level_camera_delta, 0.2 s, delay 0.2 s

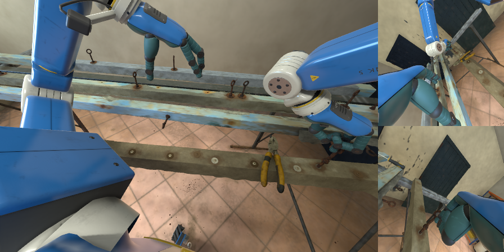R 348 292 202, 32 94 -13, 74 -33 -59, 0, tips 21 44 80, 17 48 124, 6 44 74. L -35 168 331, 8 98 17, -100 9 -2, 96, tips 15 13 123, 21 -106 124, 4 -107 125. Camera 1508, 0 73 69, 100 0 0

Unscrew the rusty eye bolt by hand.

R529499500500501500501t500500500i498507502m500500500 L503498495500500500500t500500500i500500499m500500500
